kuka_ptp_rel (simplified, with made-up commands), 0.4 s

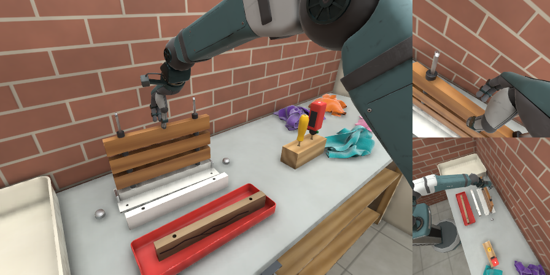R joints -10 35 75 33 12, 733 144 245, -1 13 -99, 100 1 -1, 45, tips 15 17 125, 24 77 126, 6 77 125. Torso joints 616. Base. Camera 105 299 527, 79 -39 -48, -46 -89 -3

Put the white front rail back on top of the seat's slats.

PTP_REL {A1 -0.77, A2 -9.81, A3 15.25, A4 -5.59, A5 -0.36}
GRIP(45.6)
